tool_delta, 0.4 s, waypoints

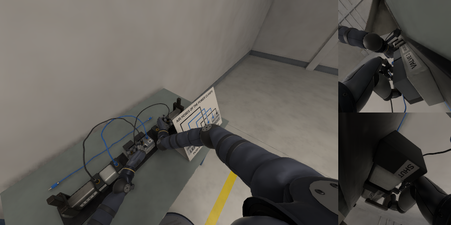R -3 648 579, 59 9 80, -80 -4 60, 16, tips 17 25 106, 17 69 108, 6 44 74, -10 40 66, -22 40 59. L -195 644 368, -42 8 90, -90 8 -42, 16, tips 17 -25 106, 17 -69 108, 6 -44 74, -10 -40 66, -21 -39 60. Base. Camera 745, 0 71 70, 100 0 0

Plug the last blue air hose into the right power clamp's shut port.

R453499405473526511501t500500499i500500500m500500500r500500500l500500500 L486517408530524518499t500500500i500500500m499500499r500500499l500500500 B500500500
